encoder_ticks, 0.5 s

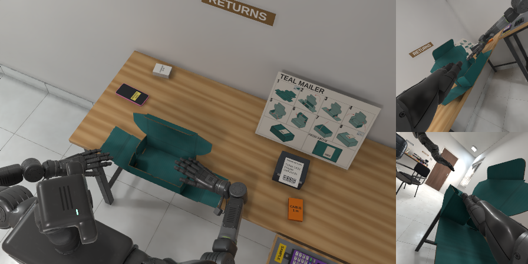R joints 32 25 -29 61 110 -75 -89, 472 -115 806, -2 60 -80, 13 80 59, 29, tips 55 104 74, 27 144 96, 4 153 102, -18 145 97, -40 122 85. L joints -41 66 5 132 84 -13 -37, 300 217 889, 34 -35 -88, -62 62 -48, 29, tips 56 -104 74, 26 -143 97, 4 -153 102, -18 -143 100, -40 -123 85. Torso joints 327. Base. Camera -139 -363 2257, 49 19 -85, 43 -90 5
2408,2337,1723,2737,3301,1199,1038,29,55,104,74,27,144,96,4,153,102,-18,145,97,-40,122,85,1587,2796,2102,3554,3002,1901,1629,29,56,-104,74,26,-143,97,4,-153,102,-18,-143,100,-40,-123,85,327,0,0,2048

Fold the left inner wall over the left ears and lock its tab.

2412,2333,1716,2724,3293,1200,1044,31,55,102,77,27,144,96,4,153,102,-18,145,97,-41,118,90,1550,2472,2162,3574,2569,1685,1883,30,55,-103,75,26,-143,97,4,-153,102,-18,-146,96,-40,-124,84,326,0,0,2048
